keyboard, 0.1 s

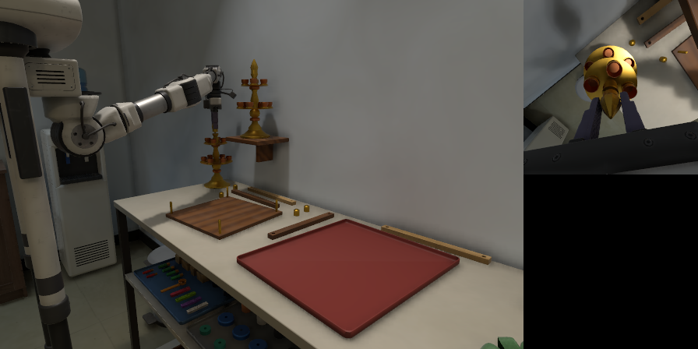R -208 115 1460, 0 100 0, 29 0 -96, 29. Base. Camera 387, 0 22 97, 100 1 0

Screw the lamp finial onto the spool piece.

> x14
